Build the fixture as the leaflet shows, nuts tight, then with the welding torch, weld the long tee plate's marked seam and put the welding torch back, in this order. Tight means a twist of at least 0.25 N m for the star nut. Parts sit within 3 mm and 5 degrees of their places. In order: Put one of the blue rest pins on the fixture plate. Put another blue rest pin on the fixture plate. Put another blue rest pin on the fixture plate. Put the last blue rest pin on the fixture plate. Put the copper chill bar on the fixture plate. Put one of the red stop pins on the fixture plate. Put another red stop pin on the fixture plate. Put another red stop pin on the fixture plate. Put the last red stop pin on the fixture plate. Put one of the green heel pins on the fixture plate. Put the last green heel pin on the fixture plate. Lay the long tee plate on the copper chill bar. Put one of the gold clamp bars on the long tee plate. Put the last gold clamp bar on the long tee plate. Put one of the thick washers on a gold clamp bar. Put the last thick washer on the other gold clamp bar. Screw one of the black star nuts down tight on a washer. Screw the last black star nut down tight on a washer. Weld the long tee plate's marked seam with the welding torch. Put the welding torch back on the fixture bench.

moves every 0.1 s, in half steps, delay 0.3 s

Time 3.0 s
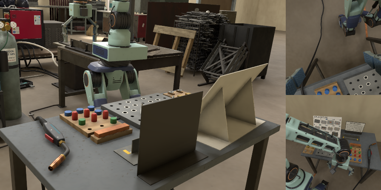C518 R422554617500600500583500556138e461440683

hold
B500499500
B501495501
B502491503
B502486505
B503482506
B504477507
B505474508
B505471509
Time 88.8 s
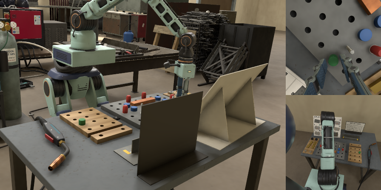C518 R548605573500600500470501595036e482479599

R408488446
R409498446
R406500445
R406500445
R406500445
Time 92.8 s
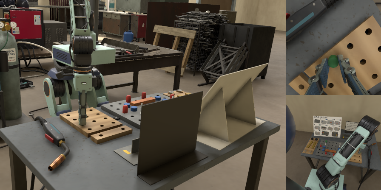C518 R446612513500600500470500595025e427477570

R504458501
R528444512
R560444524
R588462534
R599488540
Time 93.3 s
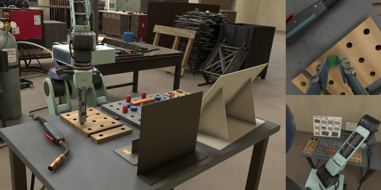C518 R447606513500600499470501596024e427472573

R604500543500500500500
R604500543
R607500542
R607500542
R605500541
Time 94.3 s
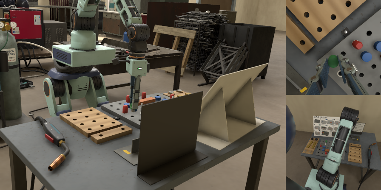C518 R501600535500600499470501596024e457472583

R506526502
hold
hold
hold
R500500500
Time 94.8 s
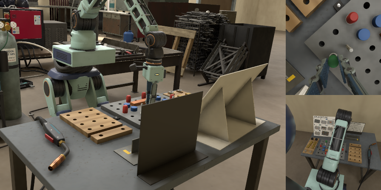C518 R512606539500600499470501596024e463477583

R500504500
R500510500
R500512500
R500510500
R500510500
R500512500
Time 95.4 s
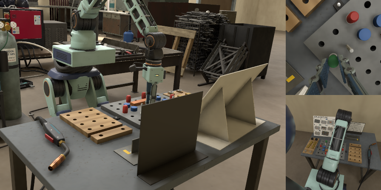C518 R512608539500600499470501595024e463478582

R500512500
R500510500
R500508500
hold
R500504500
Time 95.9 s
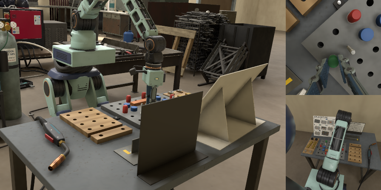C518 R512611539500600499470501595024e464480581

hold
hold
R500500500
hold
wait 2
R500500500500500500511
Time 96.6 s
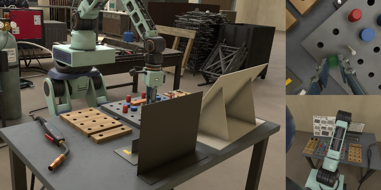C518 R512611539500600499470501595024e464480581

hold
hold
hold
R500498500
R500484500500496500500
R499464498500492500500
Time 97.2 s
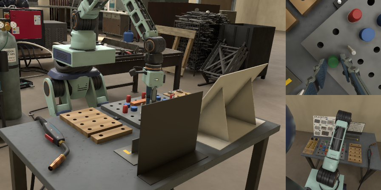C518 R512611539500600499470501595036e464480581

R495438490500486500500
R488424476502482501490
R477434450502478501500
R466460425500478500500
R459482411500478500500
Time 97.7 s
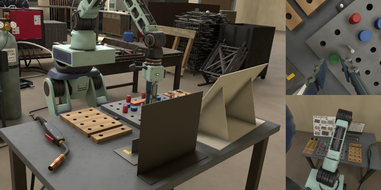C518 R511599537500600499461501592035e459474583

R458496408500480500500
R457502406500482500500
R458502408500482500500
R459504411500482500500
R463510420498484499500
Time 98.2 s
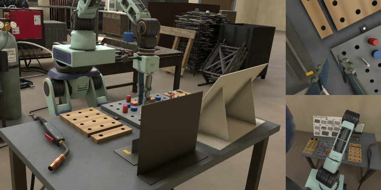C518 R502594517500600500445500584026e451480573

R475522449498490499500
R490528478
R498520493
hold
hold
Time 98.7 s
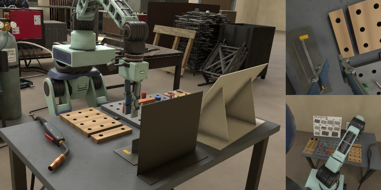C518 R493598497500600500435500576026e448493565

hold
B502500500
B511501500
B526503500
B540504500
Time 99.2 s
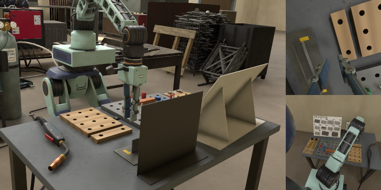C518 R493598497500600500435500576026e448493565

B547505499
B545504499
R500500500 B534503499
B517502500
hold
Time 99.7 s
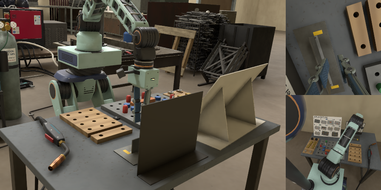C518 R506599485500600499435501576026e463493551

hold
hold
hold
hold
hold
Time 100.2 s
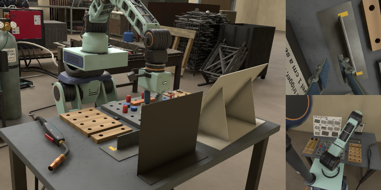C518 R511598481500600500435500576026e466493549

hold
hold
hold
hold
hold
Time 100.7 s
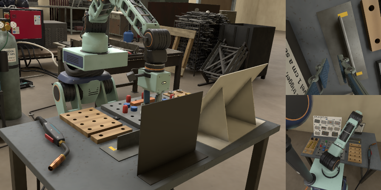C518 R511599481500600500435501576026e466493549

R495482503
R484468506500498500500
R456476516500494500500
R434496525
R446516520500498500500
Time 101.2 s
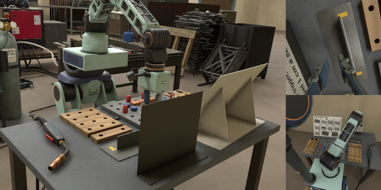C518 R509595481500600499435501576026e465490550

R472528511
R491524504502498501500
hold
hold
hold
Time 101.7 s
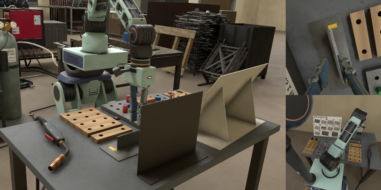C518 R499598485500600499433501574026e458484551

R510506509
R518514516
R520528518
R516540517
R510546509
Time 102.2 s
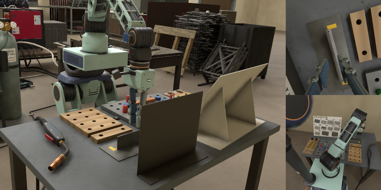C518 R500599487500600500433500574026e459485551

R504544501
R500532500
R500518500
R500508500
hold
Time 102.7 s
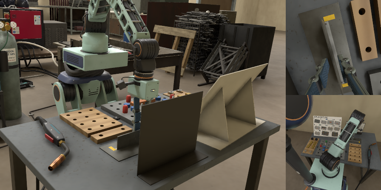C518 R502610489500600500433500574026e462490549

R500500500
R500500500500500500474
R500500500
hold
hold
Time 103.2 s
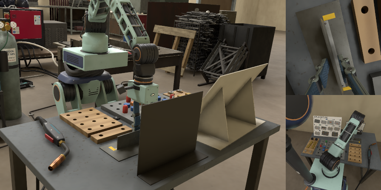C518 R502612489500600500433500574026e462490549

hold
hold
hold
hold
R500490500
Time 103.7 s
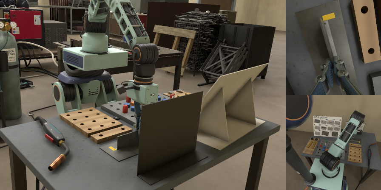C518 R502612489500600500433500574003e462490549

R500476500
R500452506
R501426519
R499416546
R497430574
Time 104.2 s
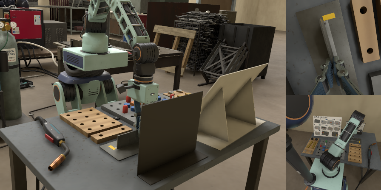C518 R502606490500600500433500574003e462488550

R497450595
R499462604
R500468606
R504474607
R506482606
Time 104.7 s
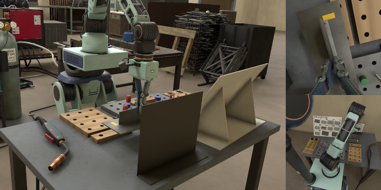C518 R502594510501600499433501574003e459468564

R510488609
R508492607
R509492605
R508492607
R508492607
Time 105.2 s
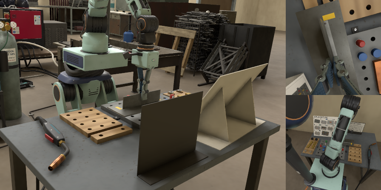C518 R504591539501600499433501574003e459456579

R510492607
R510494607
R508496600
R505502589
R504510564
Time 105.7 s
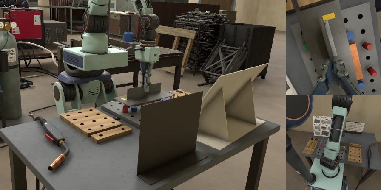C518 R506591568501600499433501574003e462449593

R504520528
R501520504
hold
hold
R499492502
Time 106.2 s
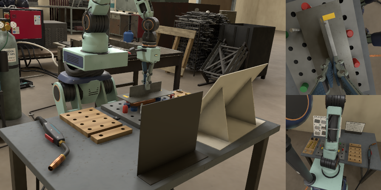C518 R507596582500600500433500574003e467449596

hold
hold
hold
hold
hold
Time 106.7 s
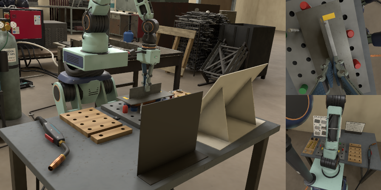C518 R507597582500600500433500574003e467449596

hold
R498494501
R498498501
R498502501498502499500
R498504499
R500504500
R500504500
R500504500500500500500
R499504502
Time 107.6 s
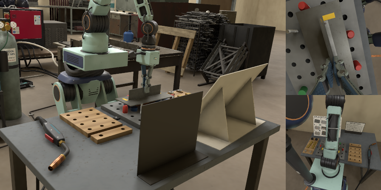C518 R507599582500600500433501574003e469450595

R499504502
R500502500
R498502499
hold
hold
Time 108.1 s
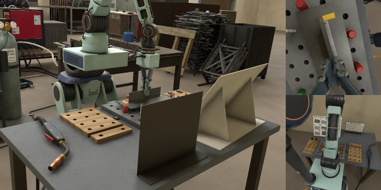C518 R507602582500600500433500574003e472452594

R500492500
hold
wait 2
R500500500500500500516
hold
hold
